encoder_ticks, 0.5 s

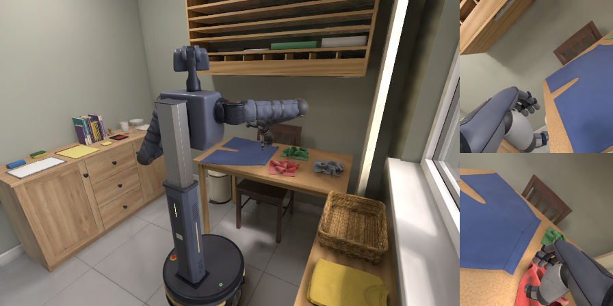R joints 90 46 -118 112 37 -53 84, 533 -167 204, 0 0 -100, 99 13 0, 42, tips 15 18 124, 21 75 125, 4 75 125, -12 76 122, -27 78 109. L joints -31 13 10 138 4 -47 14, 398 300 204, 42 6 -91, -90 -12 -42, 44, tips 15 -17 124, 21 -76 125, 4 -77 125, -12 -77 122, -27 -79 109. Torso joints 764. Base. Camera -842 -794 788, 77 51 -39, 54 -84 -3
3077,2567,705,3326,2473,1448,3005,42,15,18,124,21,75,125,4,75,125,-12,76,122,-27,78,109,1691,2193,2166,3622,2098,1515,2203,44,15,-17,124,21,-76,125,4,-77,125,-12,-77,122,-27,-79,109,764,0,0,2048

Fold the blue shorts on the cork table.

2960,2497,710,3213,2345,1484,3083,42,15,19,124,21,75,125,4,75,125,-12,76,122,-27,78,109,1655,2191,2089,3495,1959,1676,2311,44,15,-17,124,21,-76,125,4,-76,125,-12,-77,122,-27,-79,109,764,0,0,2048
